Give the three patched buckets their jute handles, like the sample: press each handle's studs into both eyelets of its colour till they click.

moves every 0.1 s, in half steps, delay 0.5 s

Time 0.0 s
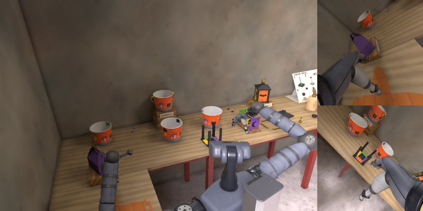C526 R623713574500600500449500586096t515488623i521606624m504606625r487607622l472604602e686691496 L423727496500600500551500414096t515512623i521394624m504394625r487393622l472396602e434725410

hold
R500496500 L500496500
R500488500e500488500 L500488500e500488500
R500476500e500476500 L500476500e499474498
R500464500e500466500 L500466500e500466500
R500456500e498460501 L499456498e499462503
R500454500e498458501 L500452500e500458504
R500458500e500460500 L500456500e499460503
R500458500e500460500 L500458500e501460502
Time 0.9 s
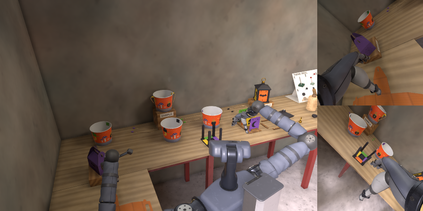C526 R623711574500600500449500586096t515488623i521606624m504606625r487607622l472604602e686690496 L423725496500600500551500414096t515512623i521394624m504394625r487393622l472396602e434724410

R500460500e500460500 L500462500e500460500
R500460500e500460500 L502462499e500460500
R500460500e500460500 L502460499e500460500
R502462499e502460499 L500460500e500460500
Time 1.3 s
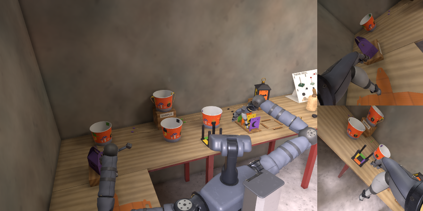C526 R623701574500600500449500586096t515488623i521606624m504606625r487607622l472604602e685681497 L423715496500600500551500414096t515512623i521394624m504394625r487393622l472396602e434716411

R502458499e500458500 L500456500e500458500
R500460500e500460500 L500460500e499458498
R500460500e500460500 L500462500e500460500
R500458500e500458500 L500458500e500460500
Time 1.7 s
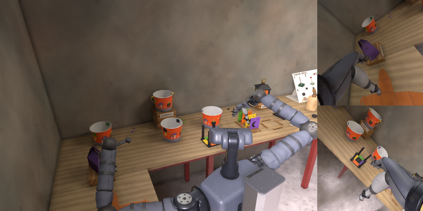C526 R623692574500600500449500586096t515488623i521606624m504606625r487607622l472604602e685672497 L424707496500600500551500414096t515512623i521394624m504394625r487393622l472396602e434707411

R500456500e500458500 L500456500e500458500
R500460500e500460500 L500460500e500460500
R500462500e500460500 L500462500e499460498
R500462500e500460500 L500460500e499460498
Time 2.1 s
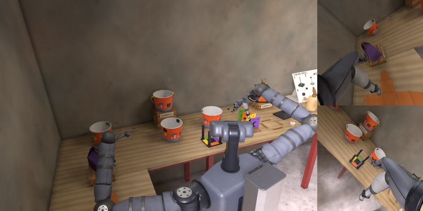C526 R624684574500600500449500586096t515488623i521606624m504606625r487607622l472604602e685663496 L424698496500600500551500414096t515512623i521394624m504394625r487393622l472396602e434698411

R500464500e502462499 L499464498e500462496
R500474500e503468498 L499476498e501466493
R499488498 L500488500e501480493
Le500494500
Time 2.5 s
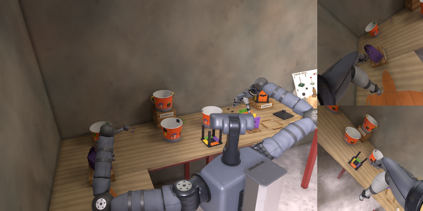C526 R624674574500600500449500586096t515488623i521606624m504606625r487607622l472604602e685654497 L424689496500600500551500414096t515512623i521394624m504394625r487393622l472396602e434689411

hold
hold
hold
hold
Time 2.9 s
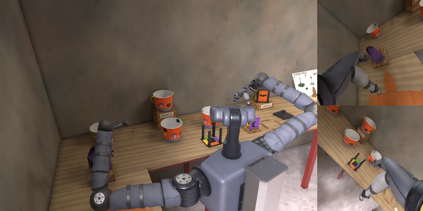C526 R624668574500600500449500586096t515488623i521606624m504606625r487607622l472604602e686646496 L423682496500600500551500414096t515512623i521394624m504394625r487393622l472396602e434681410

hold
R503504501498502501500
R505512502499504503500
R505520502498506505500e510524501
R505526502497506506500e513534507
R504534503496508509500e513538507
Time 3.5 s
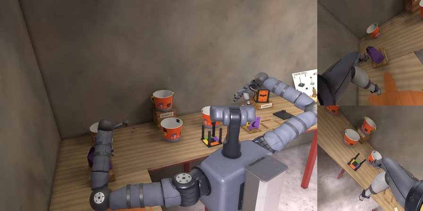C526 R623668574500600500449500586096t515488623i521606624m504606625r487607622l472604602e686646496 L423682496500600500551500414096t515512623i521394624m504394625r487393622l472396602e434680410

R498542501494508510500e512542509
R491546500492508511500e511548512
R480550502493508513500e508552518
R470550500495506512500e506554522
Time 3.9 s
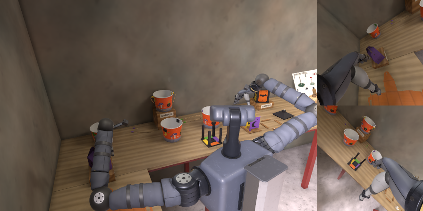C526 R624670574498600499452500588096t515488623i521606624m504606625r487607622l472604602e687648496 L423682496500600500551500414096t515512623i521394624m504394625r487393622l472396602e434680410

R459550500494504510500e500552530
R446546498494502510500e494550538
R435542495496500509500e489548543
R429534492498498508500e486542545
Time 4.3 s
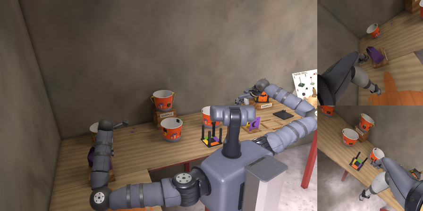C526 R623679574490599495457500590096t515488623i521606624m504606625r487607622l472604602e689657498 L423682496500600500551500414096t515512623i521394624m504394625r487393622l472396602e434680410

R425528489501496506500e481532547
R423522486503494505500e478522547
R424516483504494503500e474514547
R427510481504494503500e473508545
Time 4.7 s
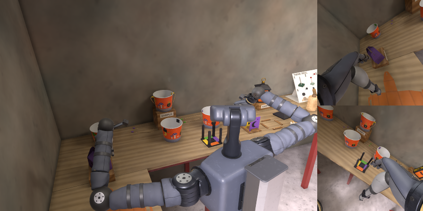C526 R614690574481598491460500592096t515488623i521606624m504606625r487607622l472604602e690669504 L424682496500600500551500414096t515512623i521394624m504394625r487393622l472396602e434680410

R431506479505492502500e472502541 Le497498499
R440502479507492501500
R448500481508494498500
R458500482506496499500
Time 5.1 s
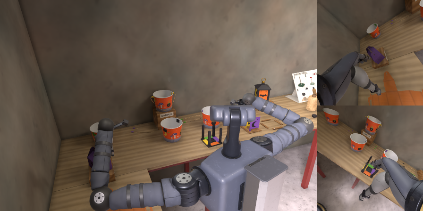C526 R598696572476597491457498590096t515488623i521606624m504606625r487607622l472604602e685676514 L423682496500600500551500414096t515512623i521394624m504394625r487393622l472396602e434680410

R466498485506496499500
R474498487506496499500
R482498492
R490498494
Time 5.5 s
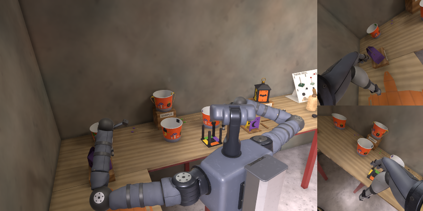C526 R583698567476597493453494588096t515488623i521606624m504606625r487607622l472604602e679677524 L423682496500600500551500414096t515512623i521394624m504394625r487393622l472396602e434680410

R496500497502500499500
hold
hold
hold
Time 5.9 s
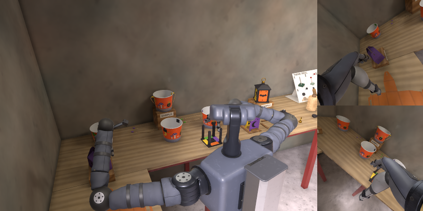C526 R575698564478597498450491586096t515488623i521606624m504606625r487607622l472604602e674679530 L423682496500600500551500414096t515512623i521394624m504394625r487393622l472396602e434680410

Li499500500m500504500
Li498500500m500524497r500516501l500505502
Li496500500m501551480r500543492l502529507
Li495500500m502555456r502562465l506558491
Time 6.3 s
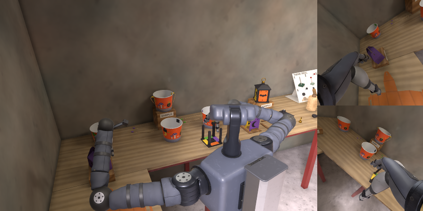C526 R574698563478598499449490586096t515488623i521606624m504606625r487607622l472604602e673679531 L423682496500600500551500414096t515512623i521394624m504394625r487393622l472396602e434680410

Lm502535456r503549448l507559463
Lm501513473l505534455
Lr501504479l501508466
Lm500501495l500500489
Lr500499495l501500495
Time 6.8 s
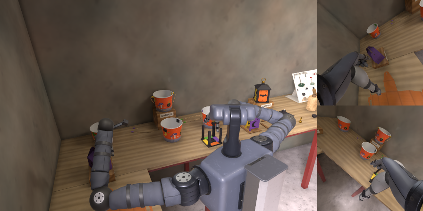C526 R574698564478598499449490586096t515488623i521606624m504606625r487607622l472604602e673679531 L423682496500600500551500414083t515512623i518395624m505433615r487424619l473414608e434680410

Ri499500500m500496500
Ri497500500m500476497r500484501l500495502 Lr500500498l500499498
Ri496500500m501449480r500456492l502471507
Ri495500500m502445456r502438465l506442491
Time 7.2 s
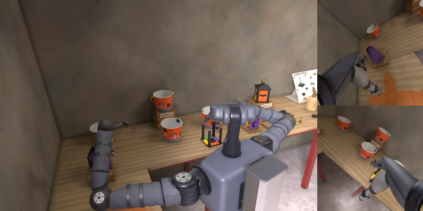C526 R574698564478598499449490586096t515488623i521606624m504606625r487607622l472604602e673679531 L423682496500600500551500414071t515512623i515396624m506457578r490461570l478462563e434680410

Rm502465456r503452448l507441463
Rm501487473r503478457l505466455
Rl501492466
Rm500499495r500500495l500500489
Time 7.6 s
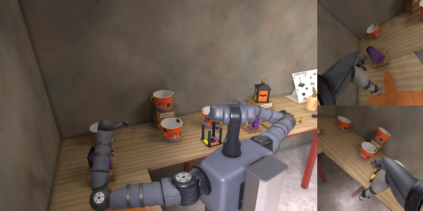C526 R574698564478598499449490586095t515488623i519606624m504591624r487597623l472601604e673679531 L423682496500600500551500414071t515512623i515396624m506456574r490460566l479461560e434680410

Rr500500496l501500495
Rl500501498
B502500495
B509500481
